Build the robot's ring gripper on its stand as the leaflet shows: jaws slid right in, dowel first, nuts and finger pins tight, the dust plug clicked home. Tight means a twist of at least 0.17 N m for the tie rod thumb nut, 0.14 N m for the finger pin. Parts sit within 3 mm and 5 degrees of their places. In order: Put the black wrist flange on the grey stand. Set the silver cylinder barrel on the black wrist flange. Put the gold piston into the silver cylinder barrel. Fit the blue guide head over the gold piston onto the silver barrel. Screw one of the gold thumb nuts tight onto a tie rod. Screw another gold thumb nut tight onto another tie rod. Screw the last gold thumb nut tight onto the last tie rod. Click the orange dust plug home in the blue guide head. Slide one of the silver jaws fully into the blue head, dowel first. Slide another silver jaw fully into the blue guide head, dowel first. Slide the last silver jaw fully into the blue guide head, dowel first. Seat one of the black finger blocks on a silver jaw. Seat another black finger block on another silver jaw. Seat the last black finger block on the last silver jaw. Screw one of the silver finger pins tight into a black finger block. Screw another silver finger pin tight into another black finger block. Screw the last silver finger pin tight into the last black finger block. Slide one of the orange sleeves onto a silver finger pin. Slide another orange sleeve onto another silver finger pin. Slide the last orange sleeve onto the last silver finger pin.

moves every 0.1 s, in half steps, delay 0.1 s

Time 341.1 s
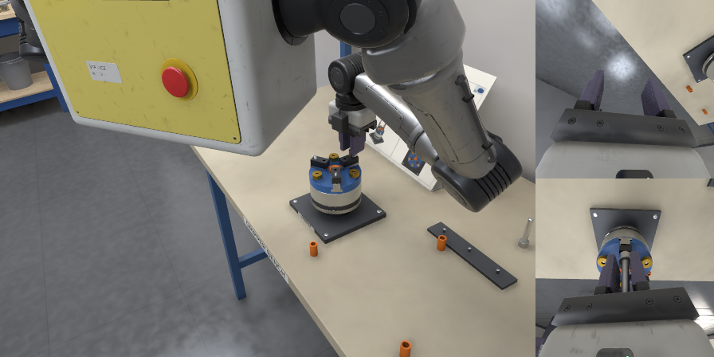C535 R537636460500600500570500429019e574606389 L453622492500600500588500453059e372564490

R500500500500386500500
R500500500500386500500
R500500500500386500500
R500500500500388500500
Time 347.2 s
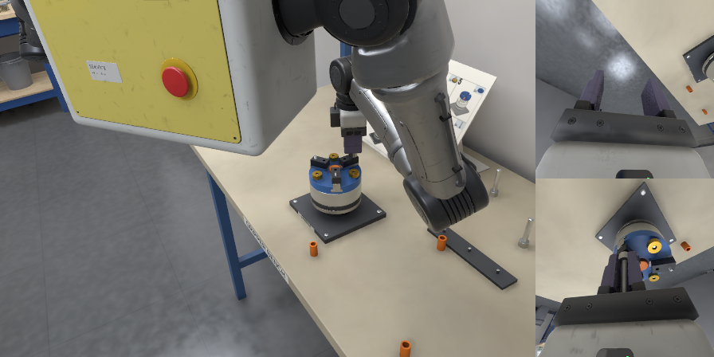C535 R537636460500600500490500400017e562613385 L453622492500600500588500453059e372564490

hold
hold
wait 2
R500500500500454500500
R500500500500410500500
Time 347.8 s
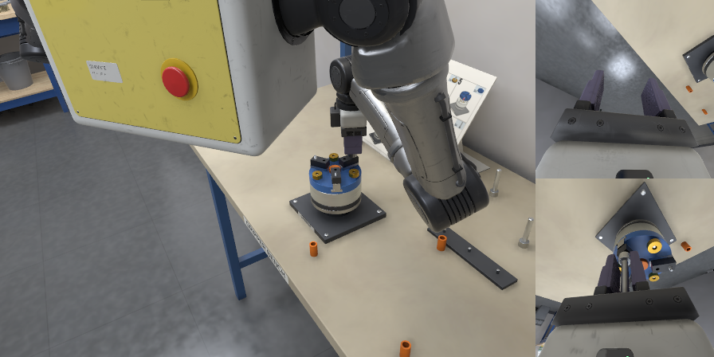C535 R537637460500600500492500400019e562613385 L453622492500600500588500453059e372564490

R503500501500390500500e568462519
R500500500500390500500
R500500500500390500500
R500500500498390501500
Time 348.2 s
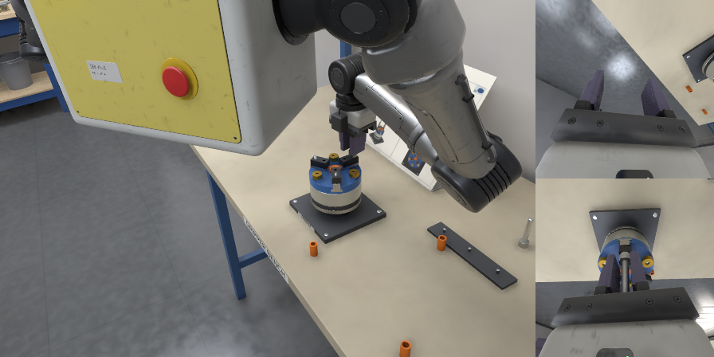C535 R537637460501600500565500424019e574607389 L453622492500600500588500453059e372564490

R503500501498390501500
R500500500500390500500
R500500500500390500500
R500500500500390500500
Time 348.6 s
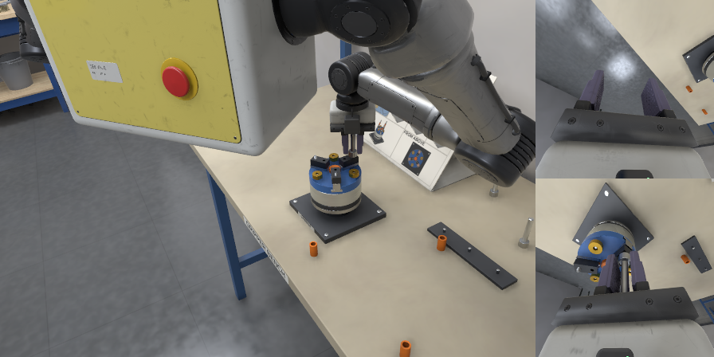C535 R537637460501600501600499493019e583599393 L453622492500600500588500453059e372564490

R501498502498390501500
R500498500498390501500
R500500500500390500500
R500500500500392500500
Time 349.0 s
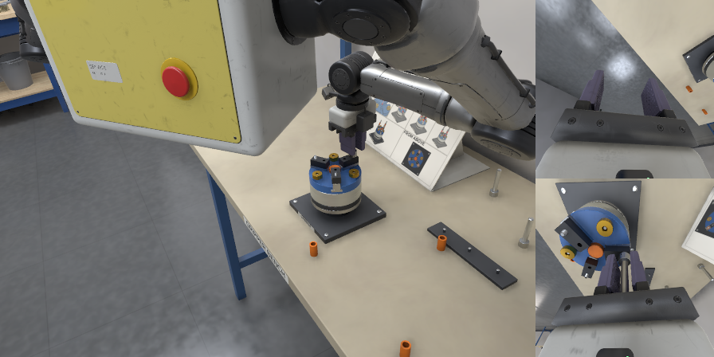C535 R537637460501600500575499566019e590591398 L453622492500600500588500453059e372564490

R500500500500392500500
R500500500498390501500
R500498500498390501500e522458525
R500498500500390500500
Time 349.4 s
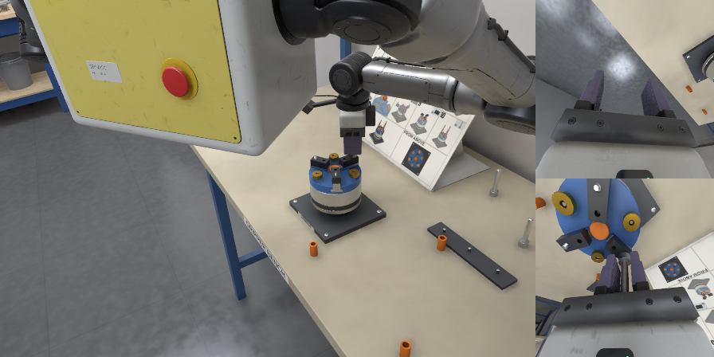C535 R537637460500600500506500600019e595584402 L453622492500600500588500453059e372564490

R500498500501390502500
R500500500500390500500
R500500500500390500500
R500500500500390500500
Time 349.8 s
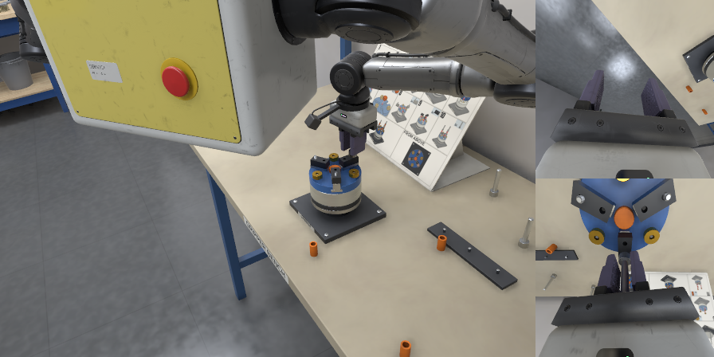C535 R537637460500600500433500574019e598576407 L453622492500600500588500453059e372564490

R500500500500390500500
R500500500500390500500
R500500500500390500500
R500500500498390501500
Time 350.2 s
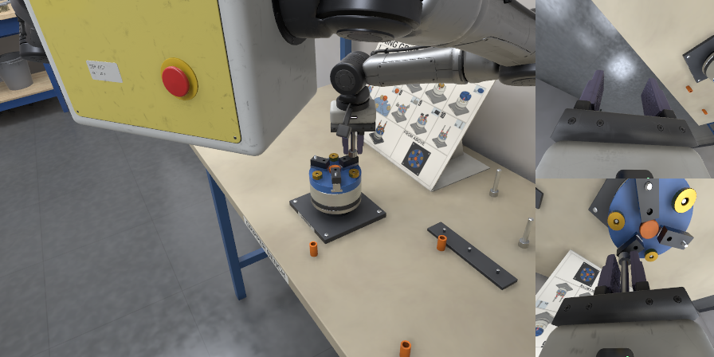C535 R537637460500600500400500505019e600569411 L453622492500600500588500453059e372564490

R500498500498390501500
R500498500500398500481
R500500500500434500500
hold
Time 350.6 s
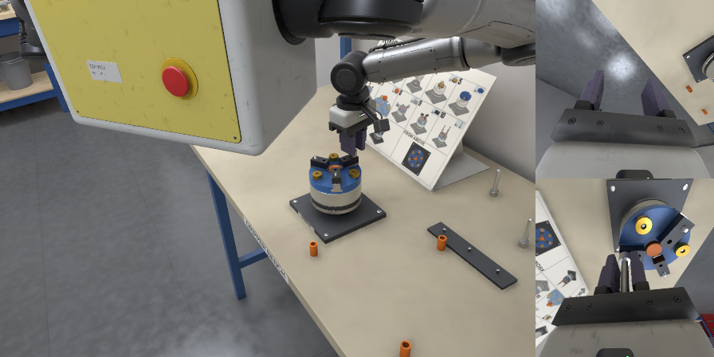C535 R537637460500600500423500436019e600562416 L453622492500600500588500453059e372564490

hold
hold
hold
hold
R500498500500544500500
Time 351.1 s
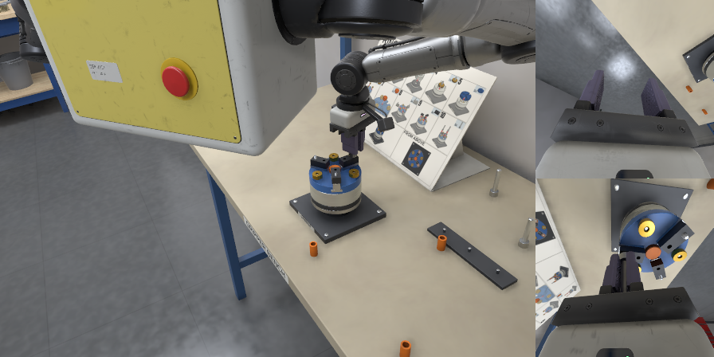C535 R537637460500600500426500433009e600561417 L453622492500600500588500453059e372564490

R500498500500588500500
R500500500500608500500
R500500500500610500500
R500500500502610499500
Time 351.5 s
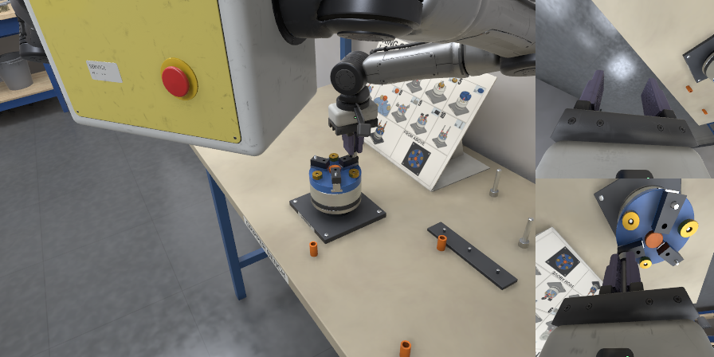C535 R537637460500600499401500485009e600566414 L453622492500600500588500453059e372564490

R500498500502610499500
R498498501500610500500
R498500501500610500500
R500500500500610500500
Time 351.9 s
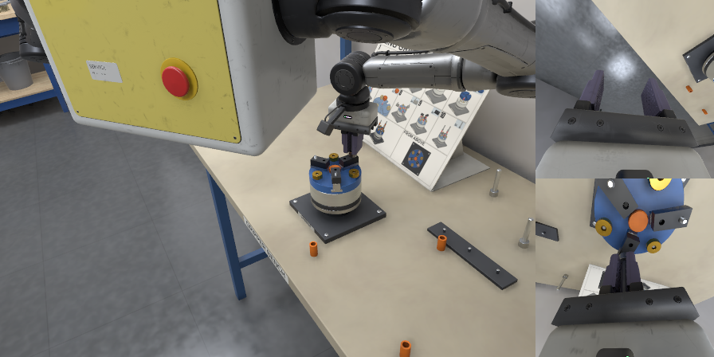C535 R537637460500600500420500560009e599573409 L453622492500600500588500453059e372564490

R500500500500612500500
R501498502500612500500
R500498500500610500500
R500498500500610500500e488530481
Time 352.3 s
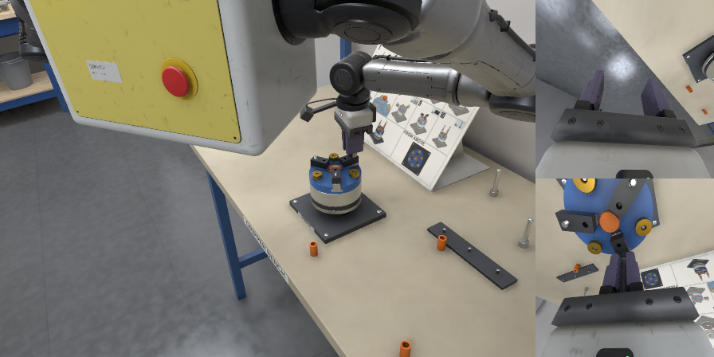C535 R537637460500600500488500599009e596580404 L453622492500600500588500453059e372564490

R500500500500610500500
R500500500500610500500
R500498500500610500500
R500498500500612500500
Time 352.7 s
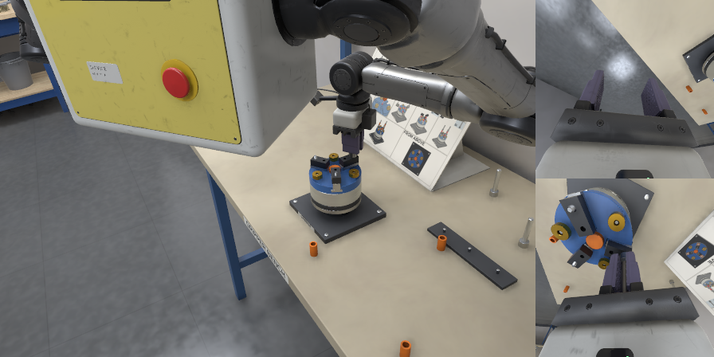C535 R537637460500600500562500579009e593587400 L453622492500600500588500453059e372564490

R500498500500610500500
R500498500500610500500
R500498500500610500500
R500498500500612500500
